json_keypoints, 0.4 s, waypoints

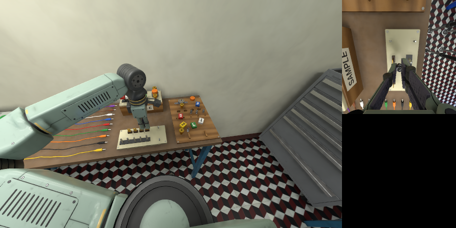R 583 75 85, 0 0 -100, -100 -3 0, 10. Base. Head -7 47. Camera 235 -9 516, 68 -8 -73, -12 -99 0
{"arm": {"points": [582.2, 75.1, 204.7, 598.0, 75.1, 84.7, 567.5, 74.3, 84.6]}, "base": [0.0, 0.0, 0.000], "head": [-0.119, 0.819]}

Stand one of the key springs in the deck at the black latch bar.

{"arm": {"points": [547.4, 185.0, 202.9, 560.5, 185.9, 83.0, 534.4, 185.2, 82.9]}, "base": [-0.1, 0.2, 0.000], "head": [-0.119, 0.817]}
